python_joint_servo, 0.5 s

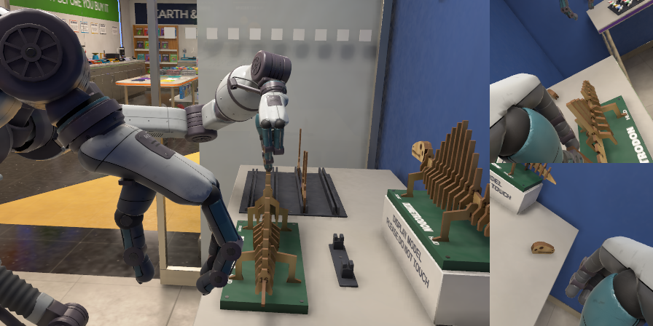R joints 123 87 -64 112 83 -79 25, 652 -519 249, 0 -1 -100, 100 0 0, 50, tips 22 23 153, 30 93 155, 6 94 154. L joints 115 35 -56 97 98 -79 -19, 749 16 224, 1 -9 -100, -19 98 -9, 0, tips 21 -46 153, 25 -67 155, 9 -56 78. Torso joints 284. Base. Camera 754 -917 489, -6 96 -28, 100 7 1
right.servo_j([2.155, 1.518, -1.110, 1.949, 1.448, -1.374, 0.428])
right.gripper.move(0.050)
right.move_thumb(0.022, 0.023, 0.153)
right.move_index(0.030, 0.093, 0.155)
right.move_middle(0.006, 0.094, 0.154)
left.servo_j([2.007, 0.613, -0.974, 1.685, 1.717, -1.372, -0.335])
left.gripper.move(0.000)
left.move_thumb(0.021, -0.046, 0.153)
left.move_index(0.025, -0.067, 0.155)
left.move_middle(0.009, -0.056, 0.078)
torso.move(0.284)
base.move(0.000, 0.000, 0.000)

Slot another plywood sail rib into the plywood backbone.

right.move_index(0.030, 0.094, 0.155)
left.servo_j([1.994, 0.610, -0.978, 1.678, 1.717, -1.374, -0.359])
left.move_thumb(0.022, -0.054, 0.151)
left.move_index(0.026, -0.060, 0.153)
